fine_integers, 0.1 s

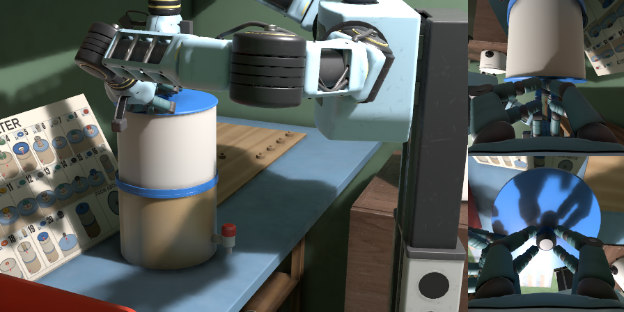R 406 45 338, 1 0 -100, -25 -97 0, 24, tips 18 -20 131, 19 20 131, -19 20 131, -19 -20 131. L 422 127 321, -14 -81 -57, 98 -17 0, 0, tips 1 0 132, 19 -13 105, -19 -13 106, -19 13 106. Base. Camera 169 1370 640, 8 -95 -31, -100 -8 1
40631,4465,33786,31121,-4012,88,2439,1833,-2040,13098,1857,2019,13128,-1857,1974,13098,-1857,-2016,13118,42192,12748,32123,18040,15104,-9425,0,126,-44,13210,1857,-1276,10519,-1857,-1289,10580,-1857,1299,10586,0,0,0

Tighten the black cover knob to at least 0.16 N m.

40711,4457,33748,30853,5658,30,2434,1854,-2123,13113,1857,2001,13137,-1857,1967,13104,-1857,-2073,13087,42224,12740,31732,18091,15158,-9417,0,435,180,13410,1857,-1255,10503,-1857,-1297,10571,-1857,1318,10612,-3,-3,-1
